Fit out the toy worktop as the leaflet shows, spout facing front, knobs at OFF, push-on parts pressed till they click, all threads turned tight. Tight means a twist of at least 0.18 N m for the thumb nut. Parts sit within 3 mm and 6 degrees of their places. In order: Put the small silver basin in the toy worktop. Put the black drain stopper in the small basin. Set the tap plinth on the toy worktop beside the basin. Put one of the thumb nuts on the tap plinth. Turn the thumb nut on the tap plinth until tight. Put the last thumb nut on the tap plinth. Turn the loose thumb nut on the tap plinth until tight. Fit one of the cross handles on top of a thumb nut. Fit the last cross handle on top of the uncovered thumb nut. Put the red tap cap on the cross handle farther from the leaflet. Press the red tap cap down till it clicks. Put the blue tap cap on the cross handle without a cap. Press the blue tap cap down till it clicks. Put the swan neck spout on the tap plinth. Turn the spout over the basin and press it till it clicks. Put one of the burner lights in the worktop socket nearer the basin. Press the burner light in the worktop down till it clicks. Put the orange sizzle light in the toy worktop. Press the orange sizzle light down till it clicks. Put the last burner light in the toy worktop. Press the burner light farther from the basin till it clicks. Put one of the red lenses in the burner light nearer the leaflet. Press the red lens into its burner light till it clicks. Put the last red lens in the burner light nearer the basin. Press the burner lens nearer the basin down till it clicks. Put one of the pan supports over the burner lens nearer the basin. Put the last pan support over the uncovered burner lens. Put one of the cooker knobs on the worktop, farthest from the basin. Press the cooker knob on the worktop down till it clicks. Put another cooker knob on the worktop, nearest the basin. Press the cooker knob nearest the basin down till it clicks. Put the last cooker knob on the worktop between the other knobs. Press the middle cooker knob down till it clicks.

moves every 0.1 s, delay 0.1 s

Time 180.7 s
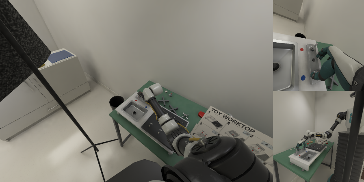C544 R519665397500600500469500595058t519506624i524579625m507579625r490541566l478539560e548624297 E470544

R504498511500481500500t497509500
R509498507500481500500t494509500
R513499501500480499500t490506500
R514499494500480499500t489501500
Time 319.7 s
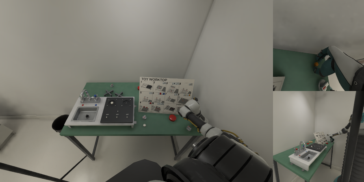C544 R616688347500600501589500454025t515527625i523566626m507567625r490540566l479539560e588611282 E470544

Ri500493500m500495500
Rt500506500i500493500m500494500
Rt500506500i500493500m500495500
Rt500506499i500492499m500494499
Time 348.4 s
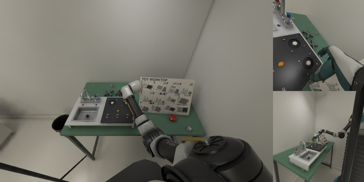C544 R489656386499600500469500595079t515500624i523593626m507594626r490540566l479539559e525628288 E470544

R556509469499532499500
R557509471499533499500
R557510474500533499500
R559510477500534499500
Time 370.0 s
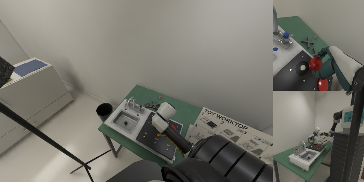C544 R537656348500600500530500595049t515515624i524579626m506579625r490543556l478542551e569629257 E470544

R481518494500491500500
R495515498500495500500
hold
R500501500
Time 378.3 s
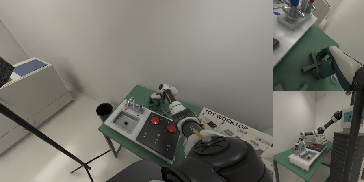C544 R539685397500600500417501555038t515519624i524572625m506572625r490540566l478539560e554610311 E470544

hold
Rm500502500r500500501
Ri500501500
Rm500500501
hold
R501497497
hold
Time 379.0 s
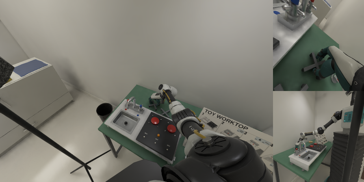C544 R538685397501600500417501555038t515521625i524573626m506573626r490540566l479539560e554610311 E470544

R501497497
hold
hold
hold
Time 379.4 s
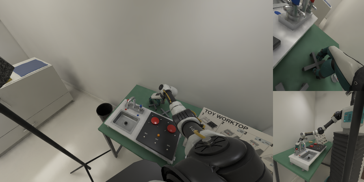C544 R539685397501600500417501555038t515521625i524573626m506573626r490540566l479539560e555610311 E470544

Rt500506500i500494500m500494500
hold
Rt500506500i500494500m500494500
Rt500501500i500499500m500499500
Rt501509498i500496499m500496498r500500499l500500499
Rt501518495i499492498m500492497r500500497l500500497
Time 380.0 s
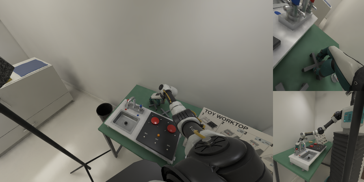C544 R539685397501600500417501555029t515524625i524568626m506568626r490540566l479539560e555610311 E470544

Rt502523493i499489497m499489496l501500497
Rm499490496r500500497
R499495498i499488497m499489496r500500497l501501497
R499492498t502521494
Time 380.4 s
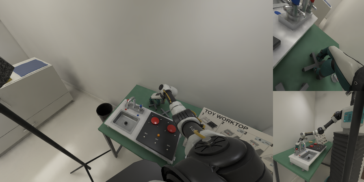C544 R539685397500600500417500555025t515527624i524567625m506567625r490540563l479539556e555610310 E470544

R501483495500501500500r500500497
R502472490500502500500r500500497l500500498
R503463483500503500500
R503457477500504500500t502522493r500501497l500500498
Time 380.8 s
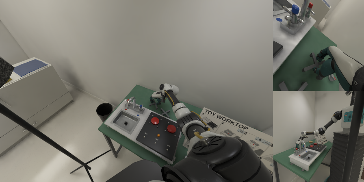C544 R540676394501600500418501557025t515527624i524566625m506567625r490540559l479540553e564613304 E470544

R504455473500505500500
R503454470500505500500
R503456471500505501500r500501499l500501499
R501464476
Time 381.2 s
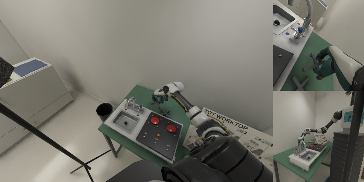C544 R541660384501600501422500563025t515527624i524566626m506567625r490541557l479540552e584607294 E470544

R501474483499502501500
R499486491r499501499l500501499
R499493496
hold
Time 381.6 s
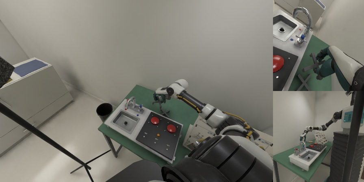C544 R541653379500600500423500564025t515527624i524566626m506567625r490542556l478541551e593599292 E470544

hold
hold
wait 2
R499499500
hold
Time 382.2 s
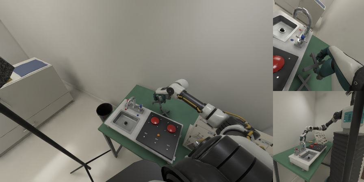C544 R542653379500600500423500564025t515527624i524566626m506567625r490542556l478542551e593599292 E470544

R498499500
R499499500
hold
hold
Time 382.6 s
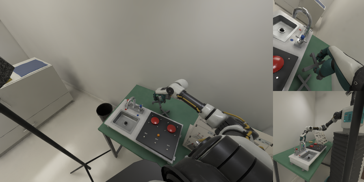C544 R542653380500600500423500564025t515527624i524566626m506567625r490542556l478542551e592599292 E470544

B496501502
B486503508
B471506517
B457508526
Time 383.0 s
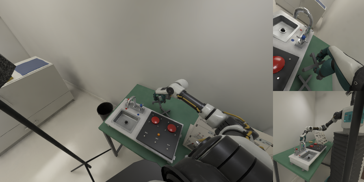C545 R542654378500600499423501564025t515527624i524566626m506567625r490542556l478542551e594599289 E470544

B447509531
B442510533
B443510533
R499500502500501500500 B448509531
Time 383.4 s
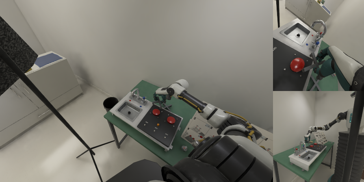C544 R542653380500600500423500564025t515527624i524566626m506567625r490542556l478542551e593599293 E470544

R498500503 B460507524
B474505516
hold
hold
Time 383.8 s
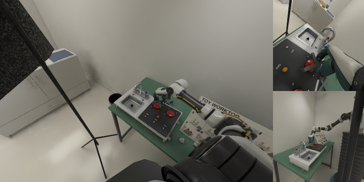C544 R541653381500600500424500565025t515527624i524566626m506567625r490542556l478542551e590601295 E470544

hold
hold
hold
hold
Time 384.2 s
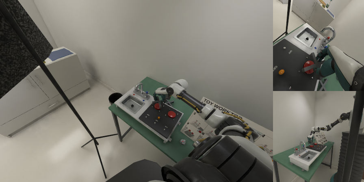C544 R542654379500600500424500565025t515527624i524566626m506567625r490542556l478542551e593599291 E470544

hold
hold
hold
hold
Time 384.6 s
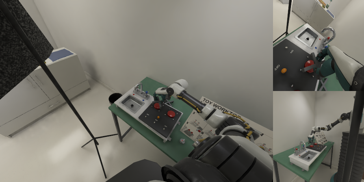C544 R542653380500600500424500565025t515527624i524566626m506567625r490542556l478542551e592599292 E470544

R497510500499500501500
R496521500
R496522500499499501500
R498514500
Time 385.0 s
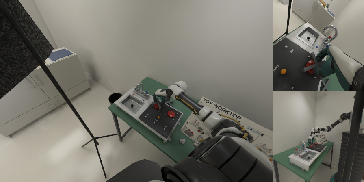C544 R541660380499600499423500564025t515527624i524566626m506567625r490542556l478542551e588605291 E470544

R499506499
R500504499
R499503499
R499503499
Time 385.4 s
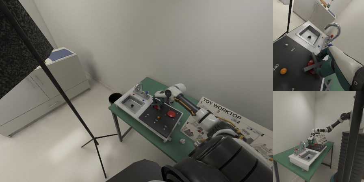C544 R541662380499600499423500564025t515527624i524566625m506567625r490542556l478542551e587606291 E470544

R499504499
R499504500
hold
hold
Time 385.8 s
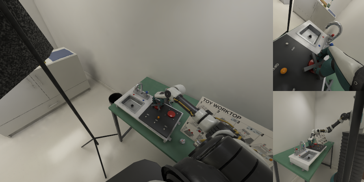C544 R541664380499600499423500564025t515527624i524566626m506567625r490542556l478542551e586608291 E470544

hold
Rt501511498i499494499m500495499
R499498500t500499500i500499500m500499500
R499497500t500498500i500502500m500502500
R499496499t500496500i500504500m500504500
R499494499t500491500i500511500m500511500r500499502l500499501
R501490500500502500500t500489499i500513499m500512499r501497503l501497503
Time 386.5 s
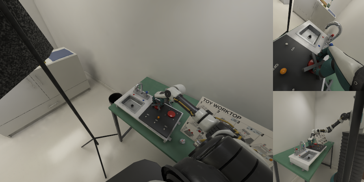C544 R541663380499600499423500564035t515521625i523571626m507571625r490542556l478541551e586607291 E470544

R508486506500508500500t500493500i500508500m500507500r500499506l501498505
R516483512501516500500t500498500i500502500
R525487519501525500500r500500504l500500502
R531492522500530500500r500500502l500500502
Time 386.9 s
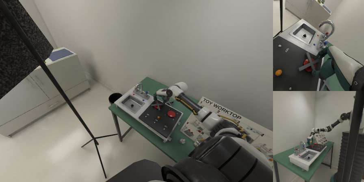C544 R546658384499600500437499577049t515515625i523579626m507579625r490540562l479539556e590603291 E470544

R534495525500533499500r500500502
R533496526500533499500r500500502
R533498526500533499500r500500502l501500502
R533501526500533499500r500500502
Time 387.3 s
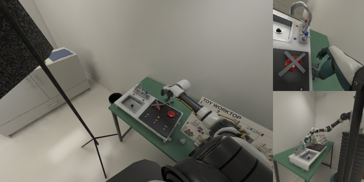C544 R560657394499600499476500597049t515515625i523578626m507579625r490540565l478539558e587605293 E470544

R532507524501533499500
R529515522501534499500l500500501
R522527516500534499500
R513534510500532499500
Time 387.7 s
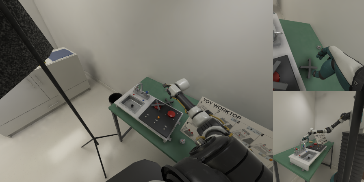C544 R572663403499600500520500598049t515515625i523578626m507579625r490540566l479539559e575611298 E470544

R503534503500524499500
R499526500500514499500
R498515498500507499500
R499505498500502499500
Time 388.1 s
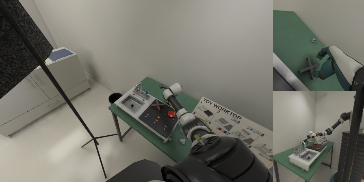C544 R573674404499600500542500591049t515515625i523578626m507579625r490540566l479539559e564615301 E470544

hold
hold
hold
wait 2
R500497499
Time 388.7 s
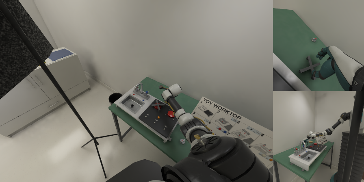C544 R573674404500600500543500590049t515515625i523578626m507579625r490540566l479539559e564615301 E470544

hold
hold
R500510498t500505500i500494500m500495500
R500521498500501500500
R499526497t500505500m500495500
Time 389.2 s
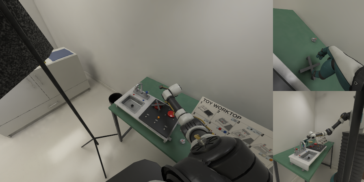C544 R573676404500600500543500590044t515517625i523575626m507576625r490540566l479539559e562616302 E470544

R499520499t500506499i500497499m499497499
R499513499t500500499i500500499m500499500
R500507499t499500500i500501500
Rt500499500
